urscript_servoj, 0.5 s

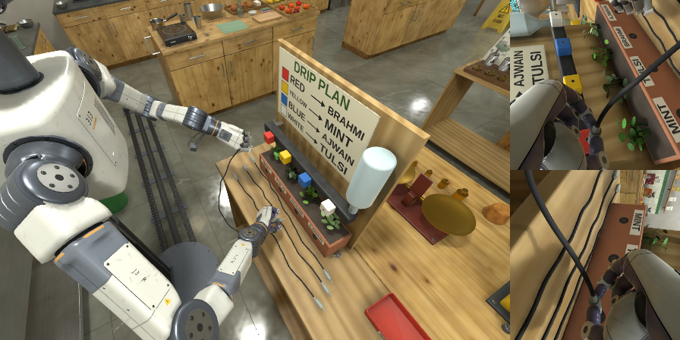R joints 34 47 -81 89 -45 -8 36, 534 -166 53, 77 -4 -64, 5 100 0, 3, tips 18 34 106, 18 59 109, 6 45 62, -10 43 55, -22 42 50. L joints 19 34 -48 123 3 -57 -24, 513 90 242, 73 25 -64, -33 94 0, 2, tips 18 -34 106, 18 -58 108, 6 -45 62, -10 -43 56, -22 -42 50. Torso joints 924. Base. Camera 342 -554 885, 18 61 -77, 94 -34 -5
servoj([0.5880, 0.8149, -1.4184, 1.5451, -0.7926, -0.1441, 0.6250]) # right
rq_move(248) # right
set_thumb([0.018, 0.034, 0.106]) # right
set_index([0.018, 0.059, 0.109]) # right
set_middle([0.006, 0.045, 0.062]) # right
set_ring([-0.010, 0.043, 0.055]) # right
set_little([-0.022, 0.042, 0.050]) # right
servoj([0.3250, 0.5956, -0.8410, 2.1546, 0.0566, -0.9967, -0.4166]) # left
rq_move(248) # left
set_thumb([0.018, -0.034, 0.106]) # left
set_index([0.018, -0.058, 0.108]) # left
set_middle([0.006, -0.045, 0.062]) # left
set_ring([-0.010, -0.043, 0.056]) # left
set_little([-0.022, -0.042, 0.050]) # left
set_torso([0.924])
set_base([0.000, 0.000, 0.0000])

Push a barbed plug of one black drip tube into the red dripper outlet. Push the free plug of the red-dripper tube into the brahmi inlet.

servoj([0.6176, 0.7097, -1.2815, 1.3028, -0.8708, 0.2563, 0.5995]) # right
rq_move(255) # right
set_thumb([0.018, 0.042, 0.102]) # right
set_index([0.020, 0.050, 0.104]) # right
set_middle([0.006, 0.046, 0.062]) # right
set_ring([-0.011, 0.043, 0.055]) # right
set_little([-0.021, 0.042, 0.050]) # right
servoj([0.5223, 0.6980, -0.9265, 2.0247, 0.4624, -0.7863, -0.6263]) # left
rq_move(255) # left
set_thumb([0.020, -0.049, 0.097]) # left
set_index([0.022, -0.043, 0.098]) # left
set_middle([0.006, -0.045, 0.063]) # left
set_little([-0.021, -0.041, 0.050]) # left
set_base([0.000, 0.000, 0.0003])
